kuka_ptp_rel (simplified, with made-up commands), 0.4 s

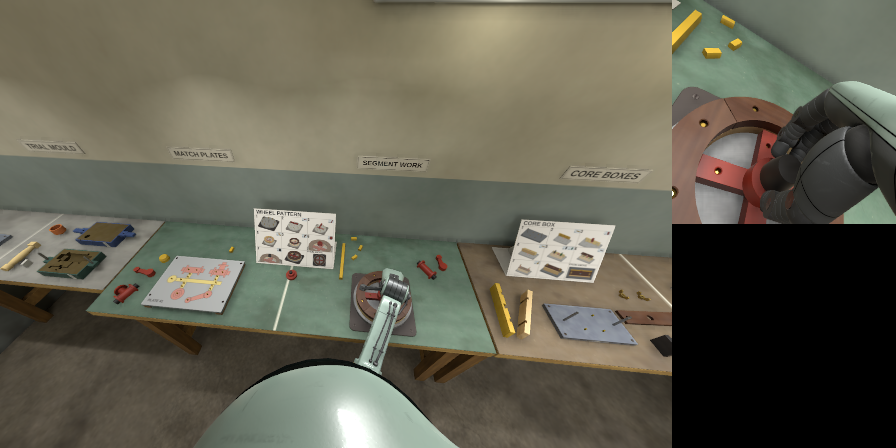R joints 35 5 99 4 -67 -8, 534 -279 102, 0 0 -100, 88 -47 0, 36, tips 19 28 148, 31 83 149, 8 83 150, -14 48 80. Torso joints 823. Base. Head -9 45. Camera 110 -12 955, 70 -11 -71, -15 -99 0

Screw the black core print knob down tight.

PTP_REL {A1 6.29, A2 4.62, A3 -5.79, A4 18.69, A5 -7.72, A6 -32.90}
GRIP(35.7)
